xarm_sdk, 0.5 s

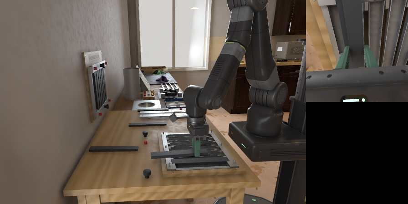R 413 151 54, -3 0 -100, 1 -100 0, 29. Base. Camera 591 824 464, -2 -96 -29, -100 3 -3
arm.set_servo_cartesian([413.0, 150.8, 54.4, -180.0, 2.0, 0.8])
arm.set_gripper_position(226)
base.move(0.0, 0.0, 0.0)

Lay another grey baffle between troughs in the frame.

arm.set_servo_cartesian([331.3, 124.8, 52.0, -180.2, 2.5, 0.7])
arm.set_gripper_position(2)
base.move(0.0, 0.1, 0.0)
